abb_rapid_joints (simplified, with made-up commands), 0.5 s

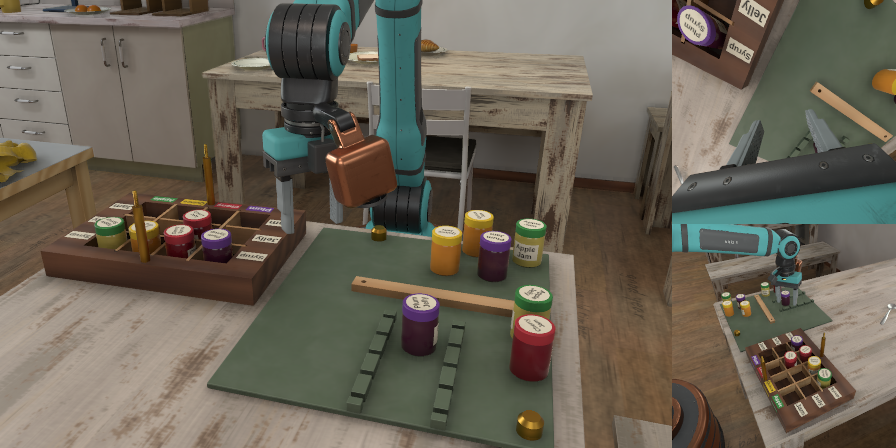R joints -10 10 95 0 75 -43, 739 119 137, 0 -1 -100, -80 60 0, 60. Camera 1388 472 467, -82 -40 -42, -44 90 -1
MoveAbsJ [-10.0,9.6,95.0,-0.3,75.3,-42.9], v10, fine, tool0;
g_MoveTo 59.6;

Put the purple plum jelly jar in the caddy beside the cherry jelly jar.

MoveAbsJ [-19.9,16.3,87.0,0.0,76.5,-33.2], v300, fine, tool0;
